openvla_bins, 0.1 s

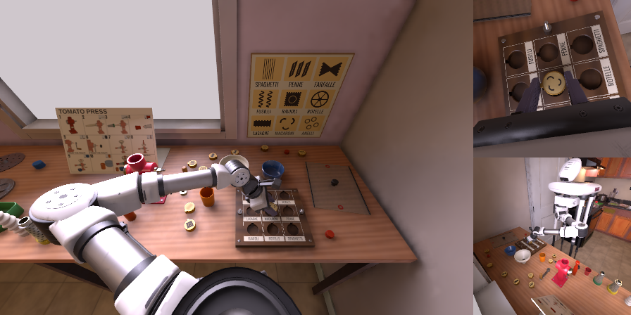R 130 179 619, 59 60 55, 1 67 -74, 42. Base. Head 0 43. Camera 609, 0 -73 -68

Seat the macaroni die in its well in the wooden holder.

127 128 129 128 129 129 75 128 128 128 128 128
